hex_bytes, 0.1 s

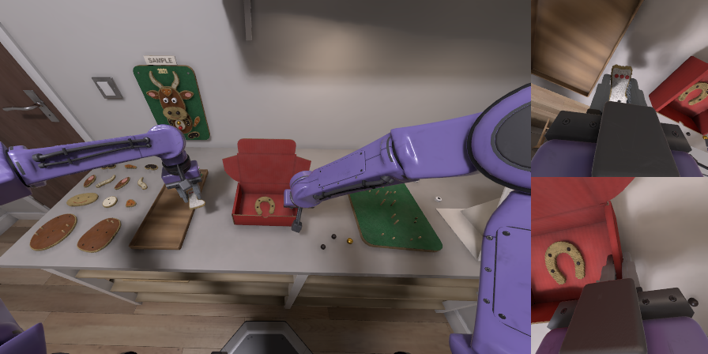R 106 524 382, 1 90 43, 100 0 -3, 13. L -241 454 368, 0 100 0, 94 0 34, 30. Base. Head 0 45. Camera 562, 0 71 71, 100 0 0

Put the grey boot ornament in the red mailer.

800800800800800800FFF8308B37F8801806973B6E800800800800800
